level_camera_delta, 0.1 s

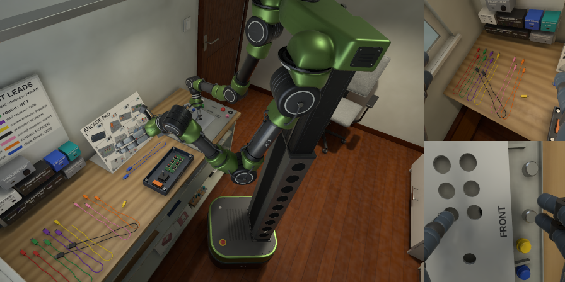R -75 1091 1282, -34 93 -10, -83 -25 50, 87, tips 0 -53 146, 12 52 146, -12 52 147. L -254 662 635, -85 53 -9, 12 34 93, 126, tips 0 75 145, 12 -75 147, -12 -74 146. Base. Camera 1184, 5 72 70, 100 -7 0

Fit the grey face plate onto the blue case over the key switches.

R506531503499501498501t500500500i500500501m500500500 L500500501t500499500i500500500m500500500 B500500500
